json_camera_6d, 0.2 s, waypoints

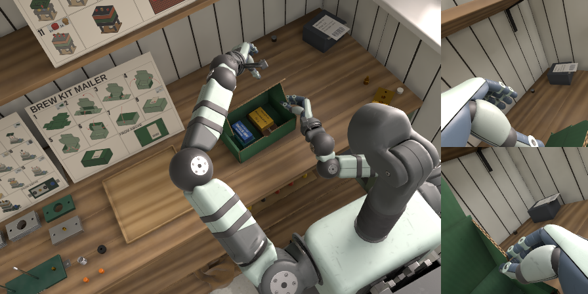R 206 -148 1302, -81 -34 47, 53 -76 37, 2, tips 12 31 105, 18 46 106, 3 45 106, -10 45 102. L 101 -239 1156, 53 25 81, 11 93 -36, 70, tips 12 2 105, 18 -81 106, 3 -80 106, -11 -81 102. Base. Camera 2030, -13 -50 -85
{"right": {"position": [0.206, -0.148, 1.302], "rotation": [-0.235, -0.549, -0.802, 0.531, -0.763, 0.367], "gripper": 0.002, "thumb": [0.012, 0.031, 0.105], "index": [0.018, 0.046, 0.106], "middle": [0.003, 0.045, 0.106], "ring": [-0.010, 0.045, 0.102]}, "left": {"position": [0.101, -0.239, 1.156], "rotation": [0.842, -0.281, -0.460, 0.112, 0.926, -0.361], "gripper": 0.070, "thumb": [0.012, 0.002, 0.105], "index": [0.018, -0.081, 0.106], "middle": [0.003, -0.080, 0.106], "ring": [-0.011, -0.081, 0.102]}, "base": [0.000, 0.000, 0.000]}

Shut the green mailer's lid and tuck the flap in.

{"right": {"position": [0.206, -0.148, 1.303], "rotation": [-0.228, -0.554, -0.800, 0.527, -0.762, 0.377], "gripper": 0.000, "thumb": [0.012, 0.038, 0.103], "index": [0.018, 0.040, 0.104], "middle": [0.003, 0.042, 0.104], "ring": [-0.011, 0.045, 0.102]}, "left": {"position": [0.154, -0.252, 1.195], "rotation": [0.860, -0.229, -0.455, 0.045, 0.923, -0.381], "gripper": 0.071, "thumb": [0.012, 0.003, 0.105], "index": [0.018, -0.081, 0.106], "middle": [0.003, -0.080, 0.106], "ring": [-0.011, -0.082, 0.102]}, "base": [0.000, 0.000, -0.001]}
